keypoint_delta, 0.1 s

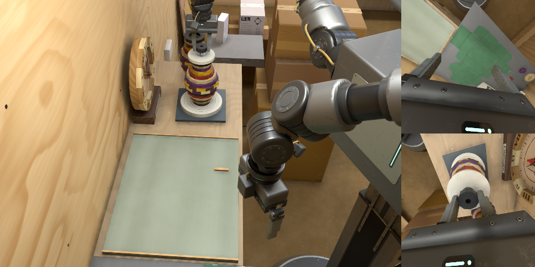R 4 807 1262, 0 100 0, -100 0 4, 40. L 118 696 480, 0 100 0, 37 0 -93, 110. Base. Camera 1091, 0 70 71, 100 0 0

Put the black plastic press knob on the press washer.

R500502499480500501519500500 L500500500 B500500500
